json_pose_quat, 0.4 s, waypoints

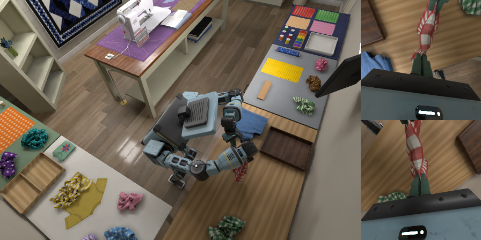R 582 -29 321, -1 14 -99, 55 83 11, 3. L 484 41 317, 37 -14 -92, -54 -84 -9, 4. Base. Camera 561 -648 1576, -33 46 -82, 87 48 -8
{"right": {"position": [0.582, -0.029, 0.321], "rotation": [0.025, -0.286, -0.956, -0.064], "gripper": 0.003}, "left": {"position": [0.484, 0.041, 0.317], "rotation": [0.012, 0.937, -0.285, 0.200], "gripper": 0.004}, "base": [0.000, 0.000, 0.000]}

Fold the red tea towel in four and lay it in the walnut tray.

{"right": {"position": [0.595, -0.038, 0.330], "rotation": [-0.002, -0.399, -0.912, -0.101], "gripper": 0.000}, "left": {"position": [0.515, 0.055, 0.327], "rotation": [0.001, 0.891, -0.396, 0.222], "gripper": 0.000}}
